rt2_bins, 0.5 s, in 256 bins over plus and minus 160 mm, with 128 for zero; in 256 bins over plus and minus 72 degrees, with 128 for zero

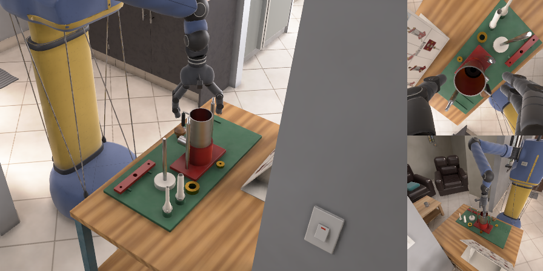R 854 -220 1126, 6 -1 -100, -78 -63 -4, 120, tips 0 -74 177, 15 68 178, -15 69 178. Base. Camera 1562 -1260 2030, -42 65 -63, 82 58 5

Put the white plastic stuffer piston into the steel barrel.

0 112 45 165 96 90 162 111 128 139 128 128 114 128 128 114 128 128 128 128
